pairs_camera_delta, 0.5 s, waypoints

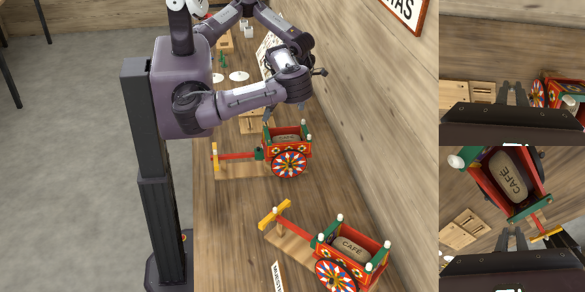R 181 -112 1621, -18 70 69, -44 57 -69, 15. L 339 -167 1748, 5 78 62, 6 62 -78, 15. Base. Camera 1153, -5 -78 -62

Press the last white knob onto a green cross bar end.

R: position x=+1 y=+16 z=+14 rotation rx=+0.4 ry=-0.1 rz=+0.0 grip=-14 | L: position x=+0 y=+0 z=+0 grip=-15 | base forward=+0 left=+0 turn_left=+0.0
